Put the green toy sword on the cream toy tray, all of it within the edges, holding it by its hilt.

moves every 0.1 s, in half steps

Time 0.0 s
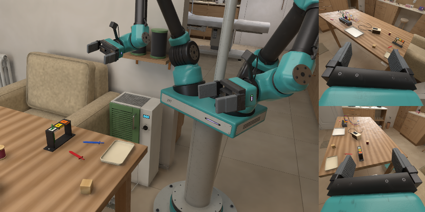C525 R441570525437513423423474559094 L536564409405515473474505596094

hold
L488504505500502500500
L471512512500504500500
L450522519500508500500
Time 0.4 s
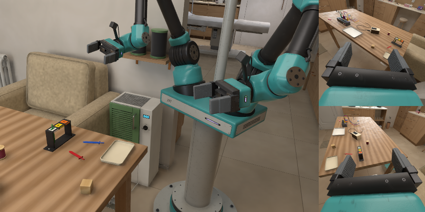C525 R441570525437513423423474559094 L532566410404515475476505597094

L432528527502512500500
L414534533502514500500
L407538536500514500500
L402540539502516500500
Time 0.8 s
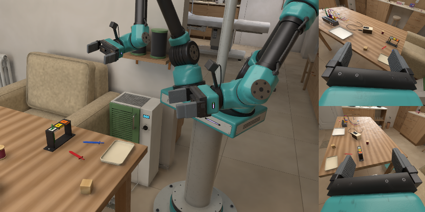C525 R441570525437513423423474559094 L513573418402515486486504599094

L404538539502516500500
L405538537502516500500
L405538537502516500491
L405536537500516500500
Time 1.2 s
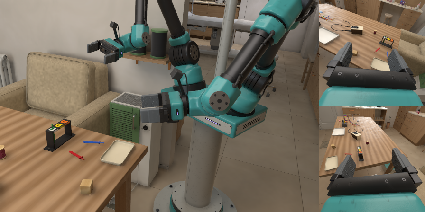C525 R441570525437513423423474559094 L494581424401515497497503600092

L402538539500516500486
L404538539502516500500
L404538539502516500492
L407536537502514500500
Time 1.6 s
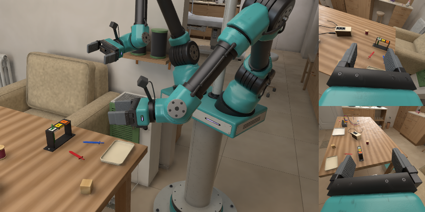C525 R441570525437513423423474559094 L472589433401514509510502600070

L407538537500514500492
L407540537500516500500
L407540536502516500493
L407542537502516499500
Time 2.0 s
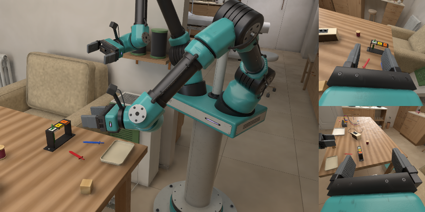C525 R441570525437513423423474559094 L449599442404514523523501597055

L409542538500514498494
L414544535500514500500
L427540530502512500497
L443534523502510500500
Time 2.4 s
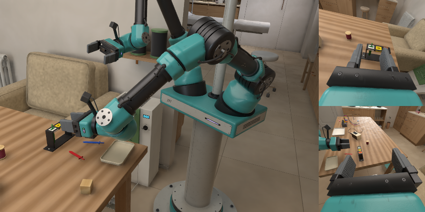C525 R441570525437513423423474559094 L432608448406514532533500595046

L462526514500506500500
L480518508
L493506503500500500500
hold
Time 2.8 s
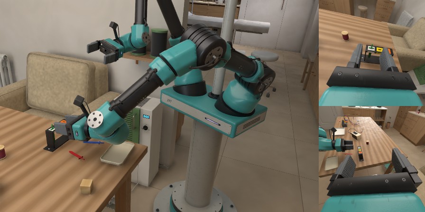C525 R441570525437513423423474559094 L426611450407514535535500594046

hold
L498500501500500500485
L486502507
L472504514500500500476
L463506518
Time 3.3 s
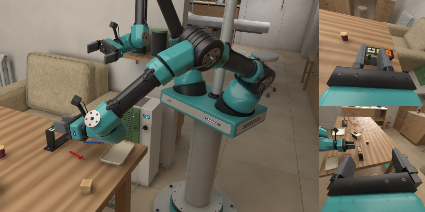C525 R441570525437513423423474559094 L423612452407514535535500593026

L460506521500500500490
L465506518
L475504510
L488502505
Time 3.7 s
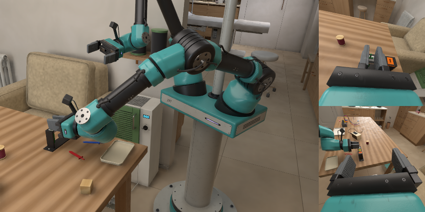C525 R441570525437513423423474559094 L416613455408514535536500593016

hold
hold
L500500500500500500484
hold
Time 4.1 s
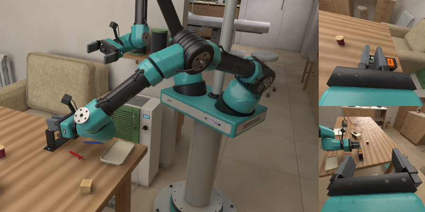C525 R441570525437513423423474559094 L415613455407514535536500593011

hold
hold
hold
hold
L500492500
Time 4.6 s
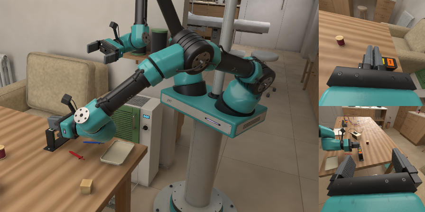C525 R441570525437513423423474559094 L415613455407514535536500593003

L500480500
L500462500
L500450500
L500438500
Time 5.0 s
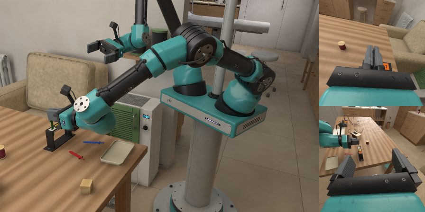C525 R441570525437513423423474559094 L415605455407514535536500593003

L504436499500502500500
L522446501491508496500
L542466504482512490500
L553484502475516486500
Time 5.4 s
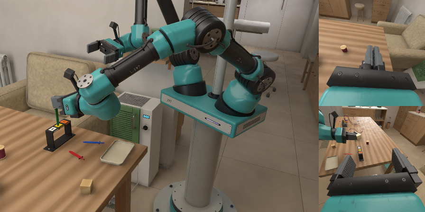C525 R441570525437512423423474559094 L420594456410520539540505591003

L555500503471518483500
L555510503471518483500
L555514503471518483500
L555518503469520482500
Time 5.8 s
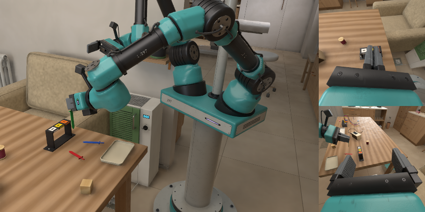C525 R441569525437512423423474559094 L434596457421542544555519581003

L555520503469520482500
L553522502471518483500
L553524500469518482500
L553526500469518482500
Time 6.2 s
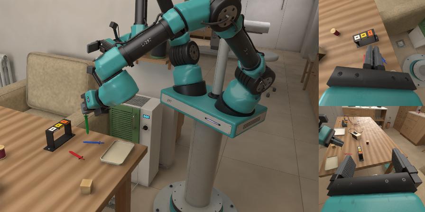C525 R441570525437513423423474559094 L445600457432559544567527569003

L553528502471518483500
L551530500471520483500
L548532499471518483500
L548534499469518482500
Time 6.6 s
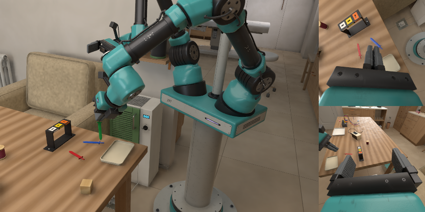C525 R441570525437513423423474559094 L456606457446576538580531552003

L547536501469518482500
L545538500469518482500
L544542498469518482500
L540544497469518482500
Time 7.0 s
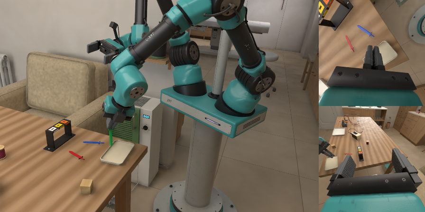C525 R441570525437513423423474559094 L466614457462589526590529533003

L536546496469518482500
L531548497471518483500
L528552496471518483500
L519548496473516485500
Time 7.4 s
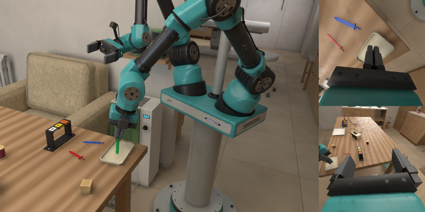C525 R441570525437513423423474559094 L474626456478597507597521512003

L511540498478514489500
L504528499483510492500
L502520499489508495500
L502512499495504497500
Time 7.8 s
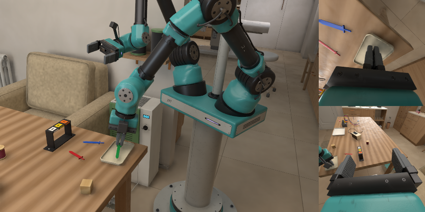C525 R441570525437513423423474559094 L475631456484599498599516503003

hold
hold
hold
L502504500
L504508499
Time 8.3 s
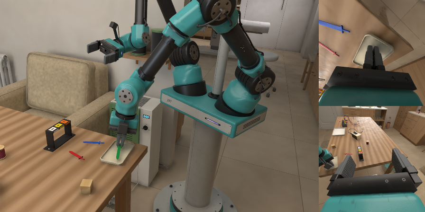C525 R441570525437513423423474559094 L475632456485599498599515503003

L505512497
L505512497
L502510499
L502506500
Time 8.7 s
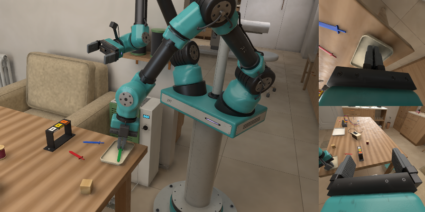C525 R441570525437513423423474559094 L476635455485599498599515503003

hold
hold
hold
L500500500500500500510
hold
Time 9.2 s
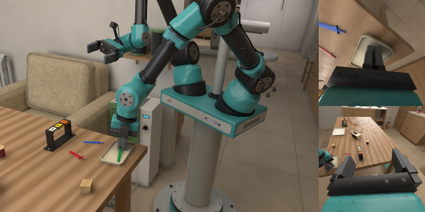C525 R441570525437513423423474559094 L476635455485599498599515503009

hold
hold
L500496500500500500503
L500486500
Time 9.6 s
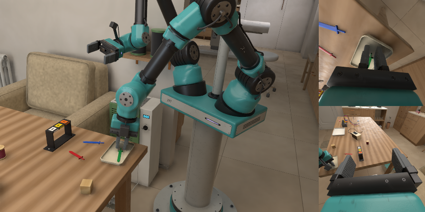C525 R441570525437513423423474559094 L476634455485599498599515503016

L500468500500500500524
L502450500
L506436501500500500540
L506426501500500500540
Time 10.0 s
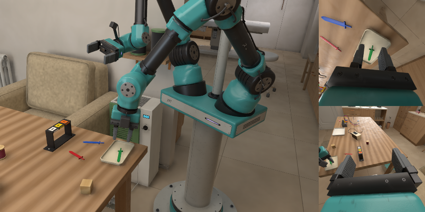C525 R441570525437513423423474559094 L477624456484599498599516503042

L506428501500500500540
L506436499500500500540
L504454501500500500534
L502472500
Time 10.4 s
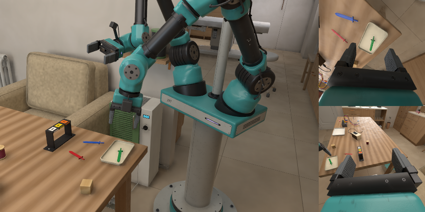C525 R441570525437513423423474559094 L478611456484599497599516503074

L500486500
hold
hold
hold
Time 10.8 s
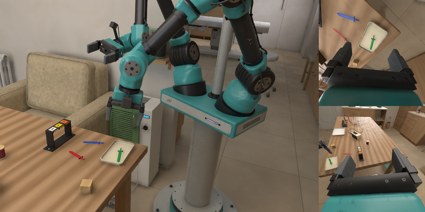C525 R441570525437513423423474559094 L478609456484599498599516503094

hold
hold
hold
hold
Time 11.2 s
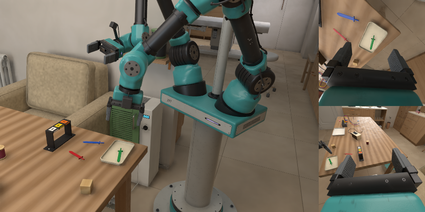C525 R441570525437513423423474559094 L478609456484599498599516503094

hold
hold
hold
hold
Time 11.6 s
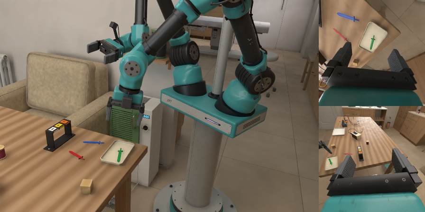C525 R441570525437513423423474559094 L478609456484599498599516503094

done
